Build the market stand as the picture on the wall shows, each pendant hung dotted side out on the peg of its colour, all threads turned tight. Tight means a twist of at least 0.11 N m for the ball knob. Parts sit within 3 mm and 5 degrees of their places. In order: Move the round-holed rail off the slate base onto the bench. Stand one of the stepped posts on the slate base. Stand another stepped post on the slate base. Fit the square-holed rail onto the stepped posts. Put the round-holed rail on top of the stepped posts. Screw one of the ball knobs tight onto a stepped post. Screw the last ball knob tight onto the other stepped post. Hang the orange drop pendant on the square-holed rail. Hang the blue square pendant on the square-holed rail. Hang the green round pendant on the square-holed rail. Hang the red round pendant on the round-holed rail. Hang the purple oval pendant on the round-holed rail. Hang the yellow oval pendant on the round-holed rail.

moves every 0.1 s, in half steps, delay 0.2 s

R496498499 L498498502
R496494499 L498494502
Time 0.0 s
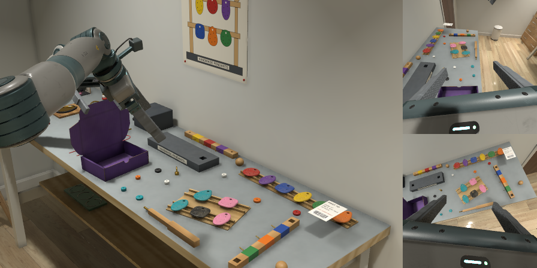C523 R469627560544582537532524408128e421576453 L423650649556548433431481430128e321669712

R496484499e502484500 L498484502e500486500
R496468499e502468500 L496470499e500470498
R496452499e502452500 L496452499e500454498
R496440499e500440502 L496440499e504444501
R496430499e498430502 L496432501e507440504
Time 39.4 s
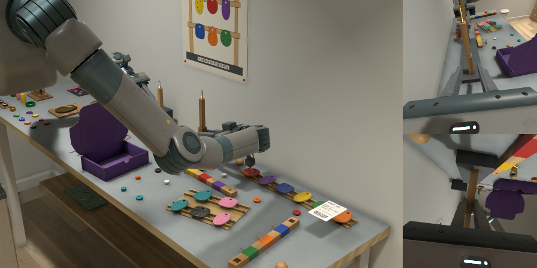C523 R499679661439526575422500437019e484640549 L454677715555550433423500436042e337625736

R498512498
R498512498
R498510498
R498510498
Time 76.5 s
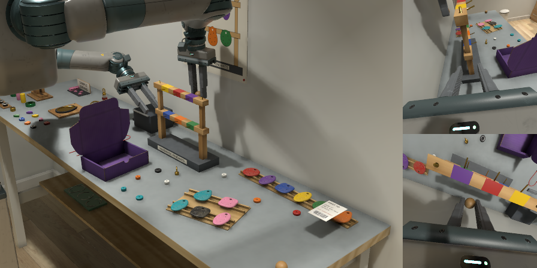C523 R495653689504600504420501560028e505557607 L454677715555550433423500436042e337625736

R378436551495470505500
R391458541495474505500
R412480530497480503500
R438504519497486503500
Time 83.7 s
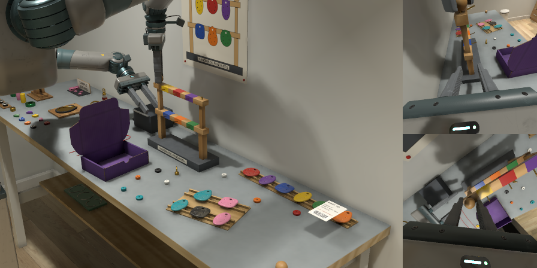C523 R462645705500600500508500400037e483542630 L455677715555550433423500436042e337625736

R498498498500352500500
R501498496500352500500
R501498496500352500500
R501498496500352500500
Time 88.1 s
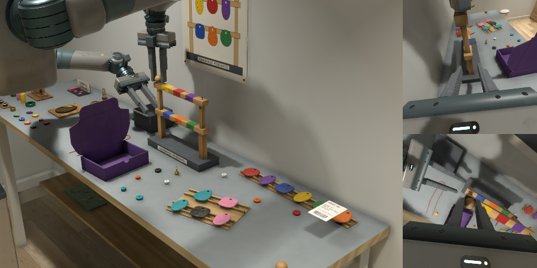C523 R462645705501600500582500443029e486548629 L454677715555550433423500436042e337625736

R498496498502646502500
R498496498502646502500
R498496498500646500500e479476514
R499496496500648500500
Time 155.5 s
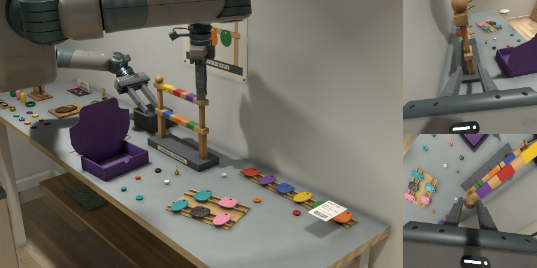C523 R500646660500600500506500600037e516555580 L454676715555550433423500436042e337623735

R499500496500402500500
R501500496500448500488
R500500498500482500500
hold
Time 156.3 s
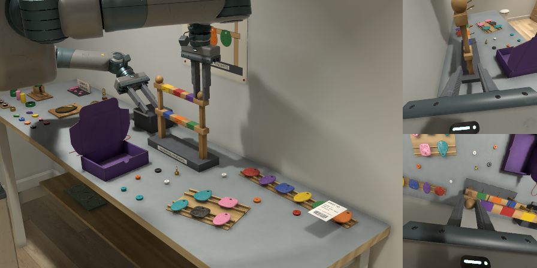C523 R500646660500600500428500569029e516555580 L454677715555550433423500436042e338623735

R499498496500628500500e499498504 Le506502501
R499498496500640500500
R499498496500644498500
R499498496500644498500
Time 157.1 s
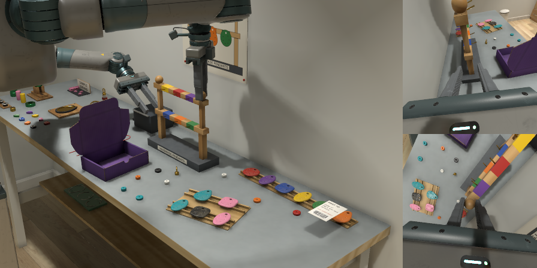C523 R499646660501600500545500589029e516555580 L454677715555550433423500436042e337623735

R499498496500644500500
R499498496500646500500
R498498498500646500500e499500504 Le506502501
R498498498500638500500
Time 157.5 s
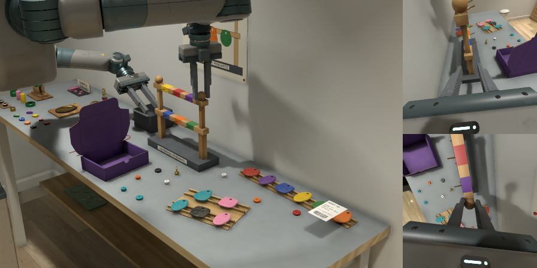C523 R499646660500600500597500525029e516555580 L454677715555550433423500436042e338623735

R498498498500598500500
R498498498500552498500
hold
hold
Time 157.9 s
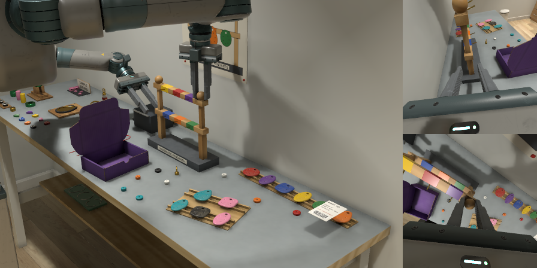C523 R499646660500600499586500449029e516554580 L454677715555550433423500436042e337623736

hold
R501498496500500500500
R501498496500500500490
hold
hold
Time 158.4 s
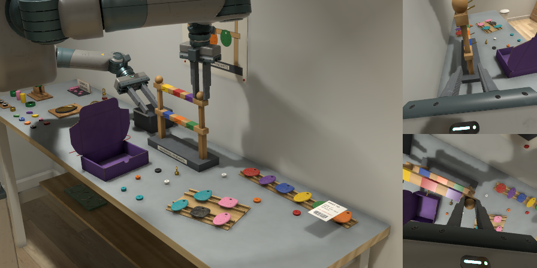C523 R499646660501600500582499443029e516554580 L454677715555550433423500436042e337623736

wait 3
R498498498500520500500
R498498498500540500500
R498498498500554500500
R499498496500558500500
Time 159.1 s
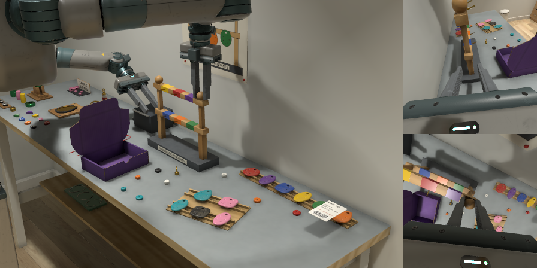C523 R499646660500600500580500441029e516554580 L454677715555550433423500436042e337623736

R499498496500558498500
R499498496500558498500
R498498498500558498500e499496506 Le506502501
R498498498500558500500
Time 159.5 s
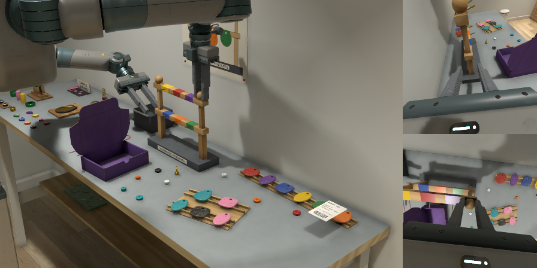C523 R500646660500600500557500418029e516555580 L454677715555550433423500436042e338623736

R498498498500552500500
R498498498500544500500
R498498498500538500500
R498498498500536500500
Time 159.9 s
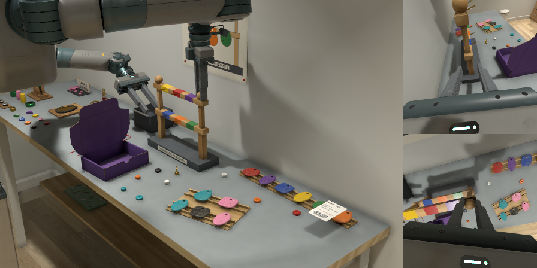C523 R500646660500600500527500404029e516554580 L454677715555550433423500436042e337623736

R498498498500536500500
R498498498500534500500
R497498497500528500500
R497498497500520500500
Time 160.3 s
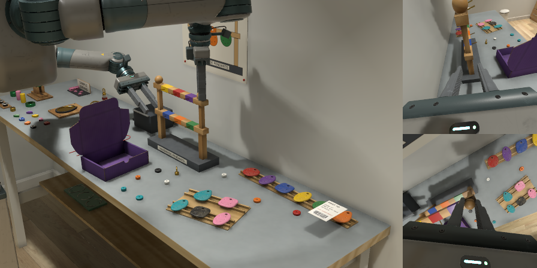C523 R500646660500600500505500400029e516554580 L454677715555550433423500436042e337623736

R497498497500516500500
R498498498500514500500
R498498500500512500500
R498498500500512500500
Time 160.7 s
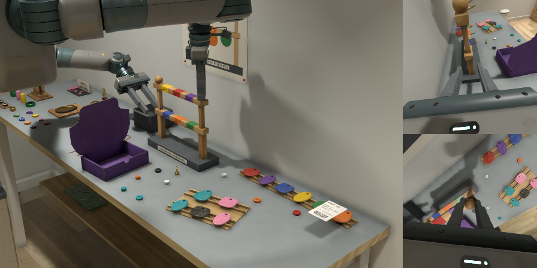C523 R500646660501600500491500400029e516554580 L454677715555550433423500436042e337623736

R498498500500512500500
R498498498500512500500
R498498498500512500500
R498498498500512500500
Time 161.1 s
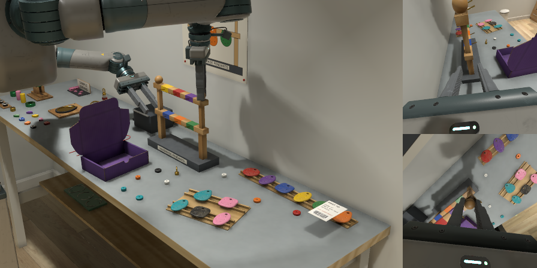C523 R500646660501600500484500401029e516554580 L454677715555550433423500436042e337623736

R498498498502514500500
R498498498502514500500
R498498498502520500500e500498502
R498498498500528500500 Le507508495
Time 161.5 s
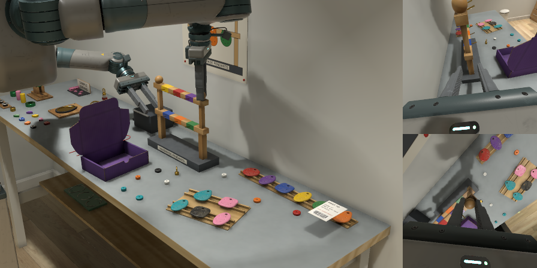C523 R499646660501600499477499403029e516555580 L454677715555550433423500436042e337623736

R498498498500534500500
R499498496500536500500
R501498496500536500500
R501498496500536500500
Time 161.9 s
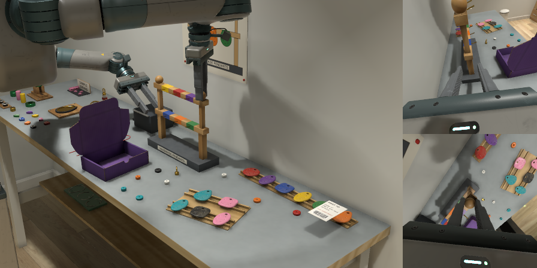C523 R499646660500600500464500407028e516554580 L454677715555550433423500436042e337624735

R501498496500536500500
R499498496500534500500
R499498496500528500500
R498498498500522500500
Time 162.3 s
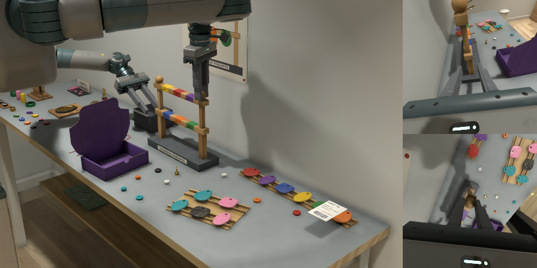C523 R499646660500600500445500416028e516554580 L454677715555550433423500436042e337624735

R498498498500494500500
hold
hold
hold
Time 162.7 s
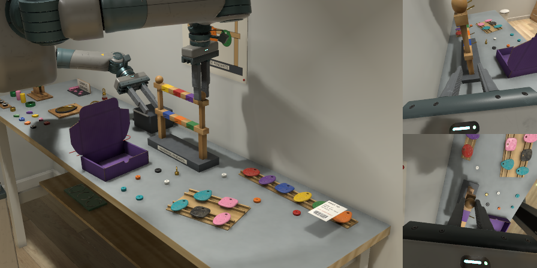C523 R499646660500600499436500423028e516555580 L454677715555550433423500436042e337624735

hold
R499498496500498500516
hold
hold
hold
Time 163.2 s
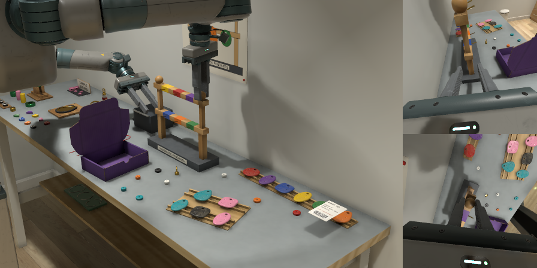C523 R499646660500600499440500420028e516555580 L454677715555550433423500436042e337624735

hold
hold
R500496498
R498488498
R501478496
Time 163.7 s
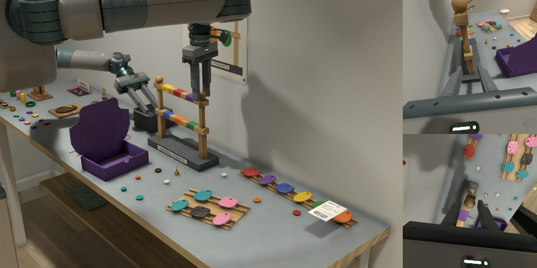C523 R499646660500600499440500420044e516555580 L454677715555550433423500436042e337624735

R504462493500498500500
R512450484500496498500
R525446469501490496500
R546454449501482494500
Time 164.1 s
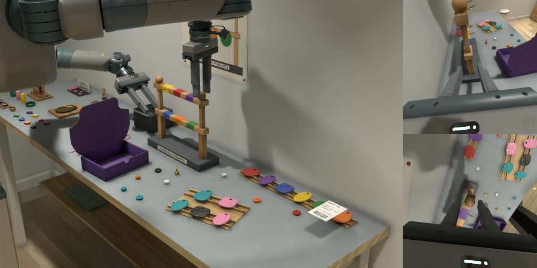C523 R500642659500600499441500420044e516553579 L454677715555550433423500436042e337624735

R570476425500472492500
R588502407500466492500
R599524395498462489500e513508396
R604538390500460490500e509514395
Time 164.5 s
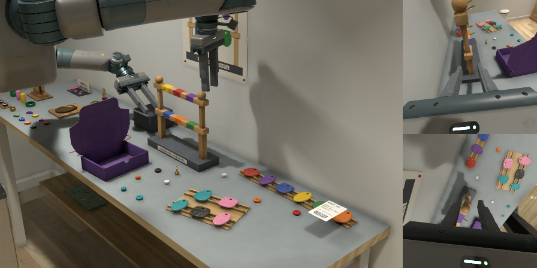C523 R508636651504600500450502413044e518548571 L454677715555550433423500436042e337624735

R607548388499458487500
R607552388499458487505
R604554390499458487500
R604556390501458488500e492526406
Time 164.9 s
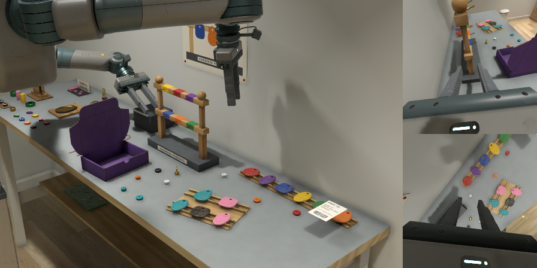C523 R526642633510599502472504404044e520550552 L454676715555550433423500436042e337624735

R606556390501458488500
R606558392501458486505
R603558394499460485500
R601560393499460487500
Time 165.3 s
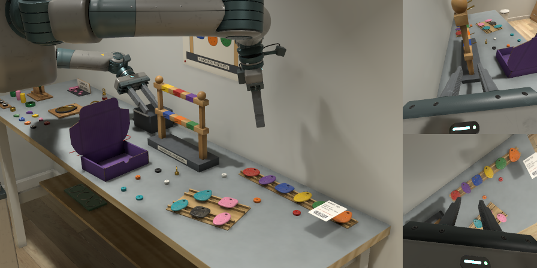C523 R545652615516599505497505400054e519555535 L454677715555550433423500436042e337624735

R601560393499460487500e484532443
R601562393501458488503e485534449
R601564395501458488500e485536458
R600566397501460486500e488540471
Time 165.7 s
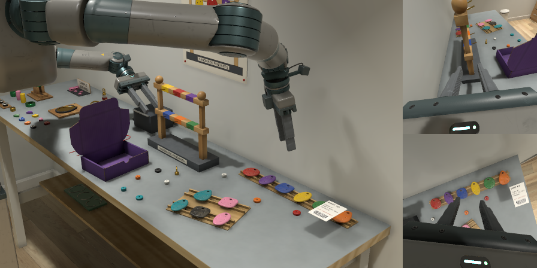C523 R563663597521597509521504402057e516560522 L455676715555550433423500436042e337624735

R600570401501462486500
R594574406501462488500
R586582417500466490500
R574582434500472490500
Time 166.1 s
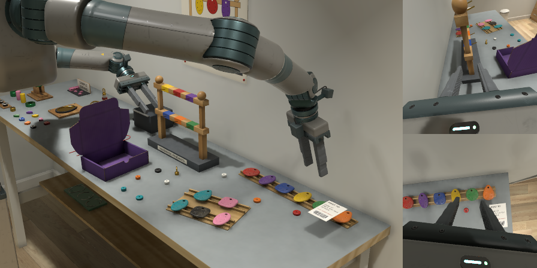C523 R580675580524596515544503410057e514566515 L455676715555550433423500436042e338623735

R557578455500480492500
R541568474499486494500
R524554491
R514540501
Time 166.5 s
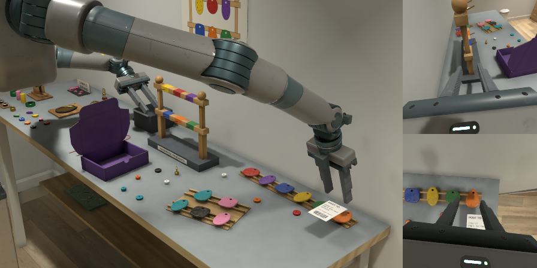C523 R593689569526595519558501418057e513578518 L455677715555550433423500436042e338623735

R505526505
R501514504
hold
hold
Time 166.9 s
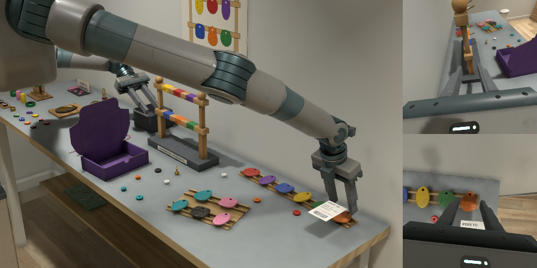C523 R596696569526595519559500420057e513586524 L455677715555550433423500436042e338623735

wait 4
R497496503
hold
hold
R496496499
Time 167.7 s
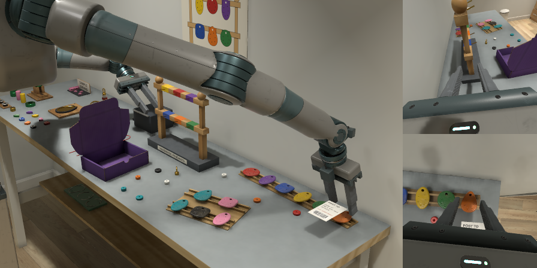C523 R596696569526594519559500420057e513587525 L455676715555550433423500436042e338623735

hold
hold
R498502500
R498508498
R498518498
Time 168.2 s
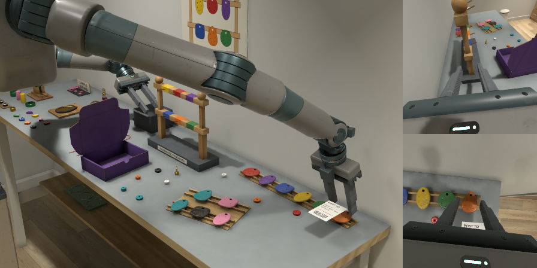C523 R596696569526594519559500420057e513587525 L455676715555550433423500436042e338623735

R500526498
R502528500
R502528502
R502518502500500500500
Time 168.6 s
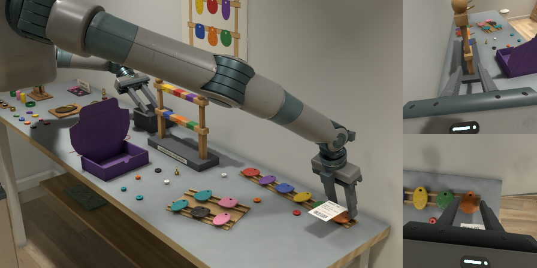C523 R596700569526594519559500420057e512589527 L455676715555550433423500436042e338623735

R500512502
hold
R498504500
hold
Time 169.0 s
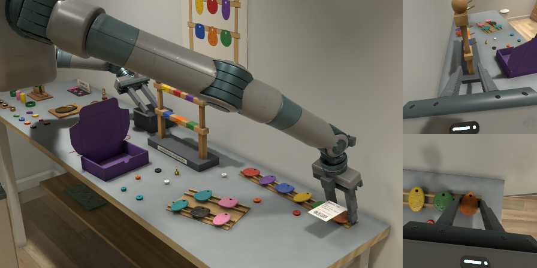C523 R597703569526595519559500420057e512593530 L454676715555550433423500436042e338623735

hold
hold
R496494499500500500489
hold
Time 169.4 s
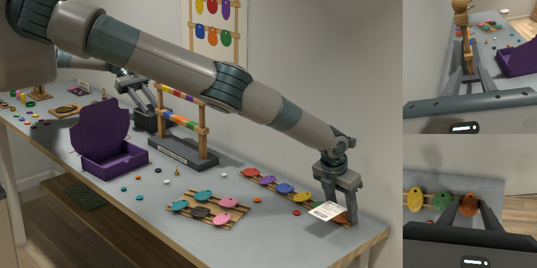C523 R597704569526595519559500420057e512594531 L455677715555550433423500436042e338623735

R498496500
R498498500500500500494
hold
hold
